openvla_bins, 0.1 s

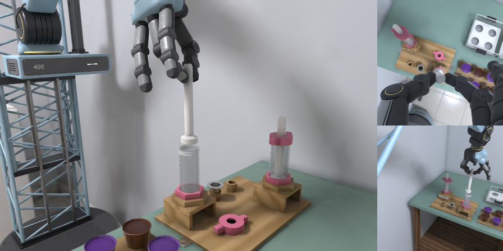R -5 -105 577, 38 93 2, -48 21 -85, 12, tips 0 -19 175, 30 97 176, 0 16 177, -30 96 176. Camera 1164, -1 -97 -25

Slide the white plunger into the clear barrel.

129 132 129 128 128 128 0 128 128 128 128 128 128 128 128 128 128 128 128
